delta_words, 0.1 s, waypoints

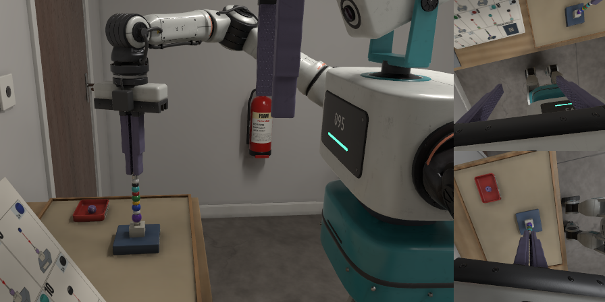R -176 276 770, 0 100 0, 97 0 -23, 4. L 58 83 505, 0 100 0, -5 0 100, 128. Base. Camera 453, 1 29 96, 100 -2 0

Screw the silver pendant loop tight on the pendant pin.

R left 1 up 1 cw 39 close 4 L right 0 B500500500
